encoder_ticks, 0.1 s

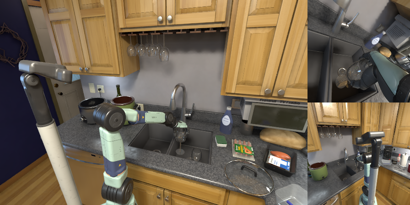R joints -47 4 -24 110 -17 22 24, 500 197 1020, 15 3 -99, 96 22 16, 62, tips 16 9 124, 22 86 125, 4 86 125, -12 82 122, -28 83 109. Camera -17 -574 1659, 36 84 -40, 91 -41 -4
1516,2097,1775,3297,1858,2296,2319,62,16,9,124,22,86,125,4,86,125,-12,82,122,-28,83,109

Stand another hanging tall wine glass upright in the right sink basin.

1489,2160,1739,3364,1788,2172,2412,48,17,38,119,21,69,124,5,78,124,-11,78,122,-28,83,109
